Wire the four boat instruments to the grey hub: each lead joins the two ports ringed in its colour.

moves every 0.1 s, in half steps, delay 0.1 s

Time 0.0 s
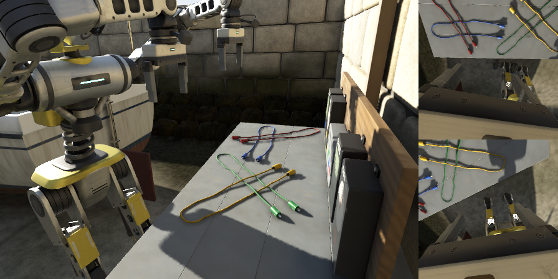C521 R475535420500600500446500416110e433490363 L521526491500600500446500416110e471484542

hold
B505500501
B517500504
B532500508
B545500511
B554501513
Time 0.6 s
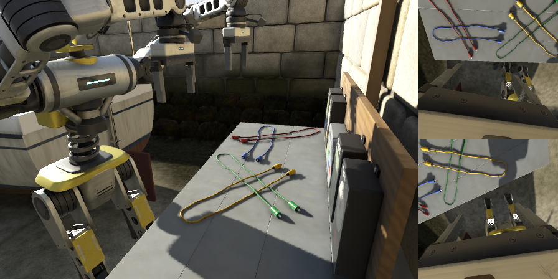C521 R483535417500600500448500415110e439490360 L528526489500600500448500415110e476484540

B556501513
B552501513
B543500511
B530500507
B514500503
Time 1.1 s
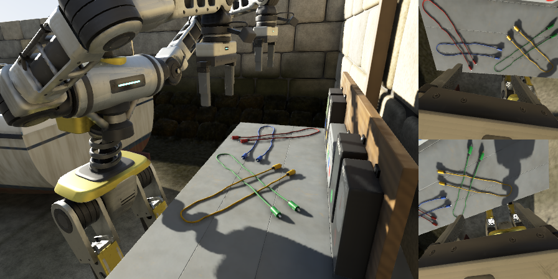C521 R509535406500600500451500413110e467490347 L550526480500600500452500413110e496484529

hold
hold
hold
hold
hold
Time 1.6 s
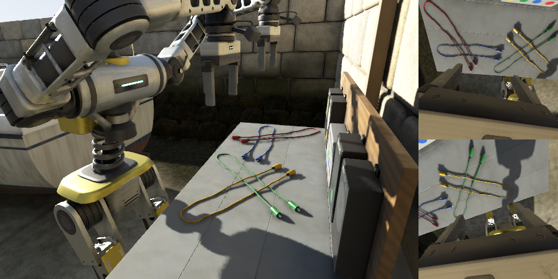C521 R510535406500600500452500412110e471490346 L551526480500600500452500412110e498484528

hold
R492500485
R486500463500502500500
R474500435500504500500
R463500412500506500500
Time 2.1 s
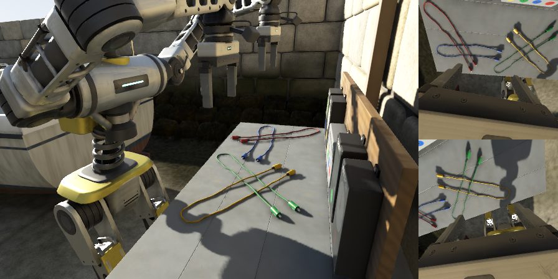C521 R507535398500600500450500413110e467491339 L551526480500600500452500412110e498484528

R457500396500506500500
R455500391500506500500e426512418
R455500391500506502500
R455498391500506502500
R455500391498506500500
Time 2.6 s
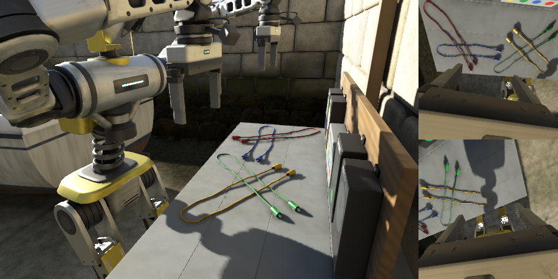C521 R496535372500600501446501416110e451494321 L551526480500600500452500412110e498484528

R455500389498506500500
R455500391498508502500e410526456
R455500391500508502500e411524466
R455498391500506500500e412528472
R455500389498506500500e419530479
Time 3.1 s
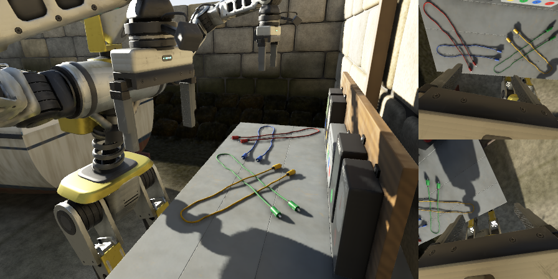C521 R483535342500600501441501420110e427502307 L551526480500600500452500412110e498484528

R457500390498506500500e426528487
R457500392498506500500
R457500394498506500500
R460500402500506502500
R471500425500506502500
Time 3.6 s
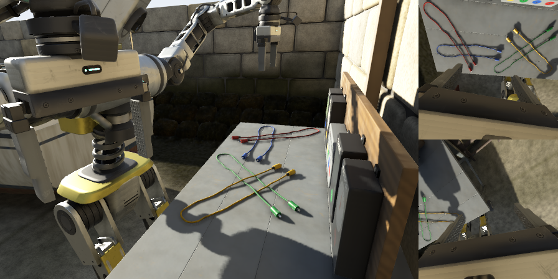C521 R471535313500600500436500423110e407510304 L551526480500600500452500412110e498484528

R482500452498504500500
R491500479
hold
hold
hold
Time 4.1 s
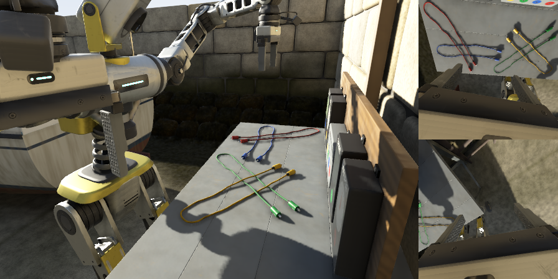C521 R467535304500600500434500424110e402512304 L551526480500600500452500412110e498484528

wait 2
L502504504500496500500
L505510511498492498500
L508516519496486498500
R500498500 L511524525494480499500e501534522
L513534529492474499500e503546528
